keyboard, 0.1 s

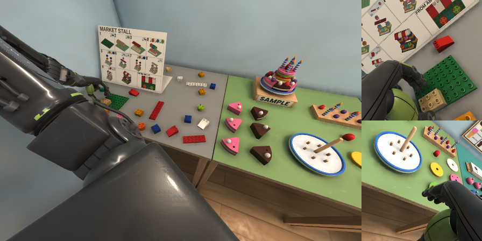R 494 359 -38, 0 100 0, 55 0 83, 96, tips 15 -12 123, 21 106 124, 4 106 125, -13 107 122, -28 104 102. L -399 400 482, 1 100 0, -34 0 -94, 42, tips 15 -18 124, 24 -76 126, 6 -75 126, -10 -41 64, -22 -40 58. Base. Head 49 51. Camera 450, 0 77 63, 100 0 0

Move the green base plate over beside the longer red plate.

L> ring 0 0 1 little 1 1 2
